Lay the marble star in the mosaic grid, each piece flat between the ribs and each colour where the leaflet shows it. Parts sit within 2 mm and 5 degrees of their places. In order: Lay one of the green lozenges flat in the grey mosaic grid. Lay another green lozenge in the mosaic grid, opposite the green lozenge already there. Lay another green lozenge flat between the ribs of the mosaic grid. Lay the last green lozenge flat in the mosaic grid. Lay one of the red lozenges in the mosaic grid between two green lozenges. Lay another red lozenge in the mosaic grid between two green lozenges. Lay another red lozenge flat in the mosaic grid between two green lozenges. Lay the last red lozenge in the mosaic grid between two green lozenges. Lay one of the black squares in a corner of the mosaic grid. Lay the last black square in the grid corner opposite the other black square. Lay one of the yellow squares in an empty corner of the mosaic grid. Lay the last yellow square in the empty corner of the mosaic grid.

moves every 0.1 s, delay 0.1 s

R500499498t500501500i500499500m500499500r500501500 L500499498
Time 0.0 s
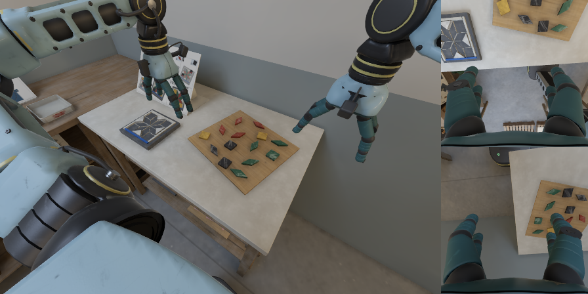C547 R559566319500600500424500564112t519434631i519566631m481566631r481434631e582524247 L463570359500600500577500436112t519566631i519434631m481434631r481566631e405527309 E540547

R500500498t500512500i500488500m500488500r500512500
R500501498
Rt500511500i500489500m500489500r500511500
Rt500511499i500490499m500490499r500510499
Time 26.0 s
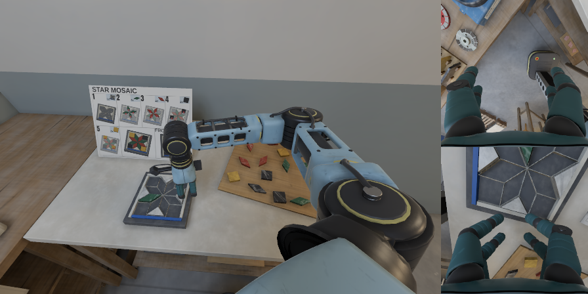C544 R475626332499600501480499598033t518476631i519525631m481524631r481476631e552568337 L366571218500600500577500563112t519566631i519434631m481434631r481566631e404529152 E460544

R569500504500504499500
R569501503499504499500
R569500502499505499500
R569500501499505499500
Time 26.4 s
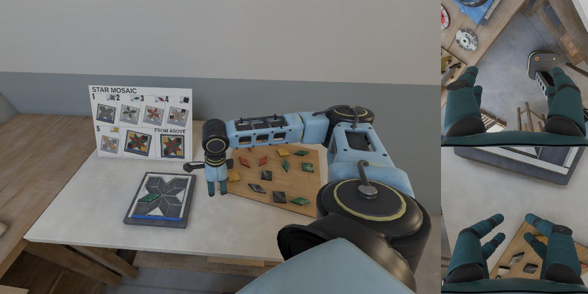C544 R501626334499600500485499599033t518476631i519525631m481524631r481476631e580561327 L366571218500600500577500563112t519566631i519434631m481434631r481566631e403529153 E460544

R569500501500505499500
R569500499500504499500
R568500497499504499500e540470448
R568500495499504499500e534472444
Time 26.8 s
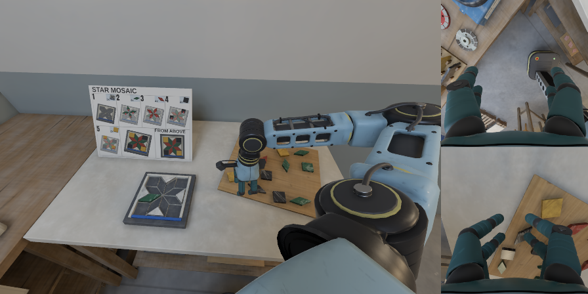C544 R522626334499600501490499600033t518476631i519525631m481524631r481476631e594553315 L366571218500600500577500563112t519566631i519434631m481434631r481566631e403529153 E460544

R567499493500505499500
R567500490500505499500
R566502488500505499500
R564506488500504499500
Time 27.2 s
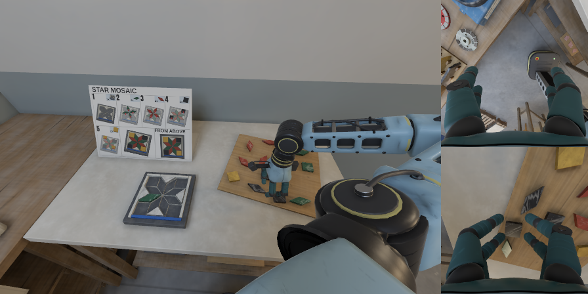C544 R548626332499600500496500600033t518476631i519525631m481524631r481476631e606540289 L366570218500600500577500563112t519566631i519434631m481434631r481566631e403529153 E460544

R556512490500504499500e505484459
R545517493500503499500
R531518496
R520516498499502500500
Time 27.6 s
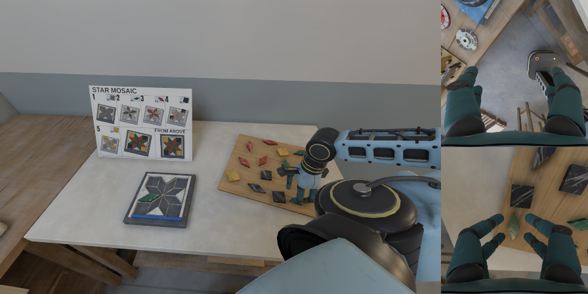C544 R564630329500600501500499600033t518476631i519525631m481524631r481476631e607536279 L366571218500600500577500563112t519566631i519434631m481434631r481566631e403529153 E460544

R510512499
R504508500
R501505500
R500503500
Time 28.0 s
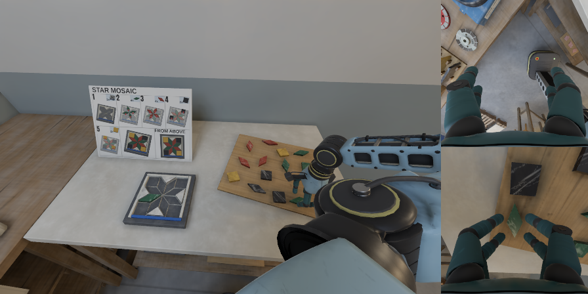C544 R570635328499600500502500600033t518476631i519525631m481524631r481476631e607536279 L366571218500600500577500563112t519566631i519434631m481434631r481566631e403529153 E460544

hold
hold
hold
R500504500t500505500i500495500m500496500r500505500
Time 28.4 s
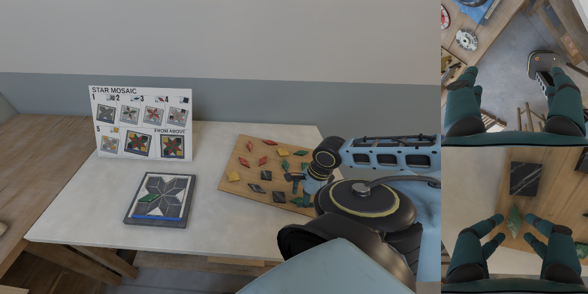C544 R569636328500600500502500600033t518476631i519525631m481524631r481476631e607536279 L366571218500600500577500563112t519566631i519434631m481434631r481566631e403529153 E460544

R499508500
R499509500t500505500m500496500r500505500
R500507500t500505500i500495500m500496500r500505500
Rt500505500i500495500m500496500r500505500
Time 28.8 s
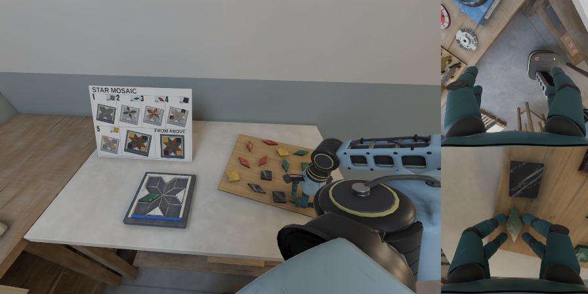C544 R569638329500600500502500600022t518482631i519520631m481520631r481481631e607537281 L366571218500600500577500563112t519566631i519434631m481434631r481566631e403529153 E460544

Rt500505500i500495500m500496500r500505500
Rt500505500i500495500m500496500r500505500
Rt500505500i500495500m500496500r500505500
Rt500499500i500501500m500496500r500502500
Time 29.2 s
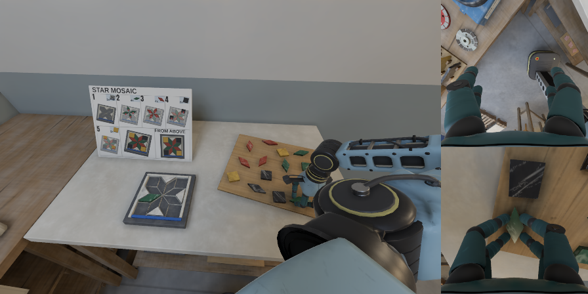C544 R569639329500600500502500600013t518486631i519516631m481516631r481485631e607537282 L366571218500600500577500563112t519566631i519434631m481434631r481566631e403529153 E460544

Rt500503499i500495498m500496499r500505498
R500500500t500510496i500485494m500487495r500514494
Rt500513494i500480491m500483492r500519491
hold
Rt500508496i500486494m500488494r500513494
Rt500504499i500491497m500493498r500508497
